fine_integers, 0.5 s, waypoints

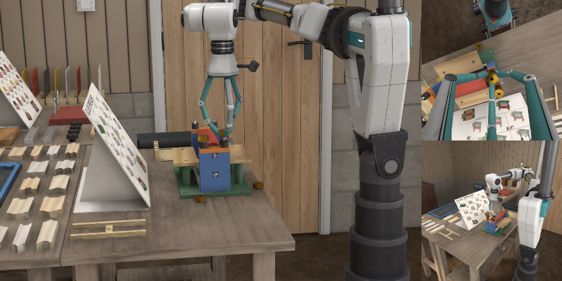R 364 -178 173, 0 0 -100, 78 62 0, 23, tips 0 -18 198, 15 9 199, -15 10 199. Base. Camera 634 1594 588, -13 -96 -24, -99 14 -2
36379,-17846,17342,13626,28303,-2,2288,0,-1783,19846,1545,871,19876,-1523,951,19883,0,0,0

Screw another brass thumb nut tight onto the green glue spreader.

36279,-17824,16366,13640,28300,6,856,0,-941,19654,344,170,19474,-330,222,19474,1,1,2
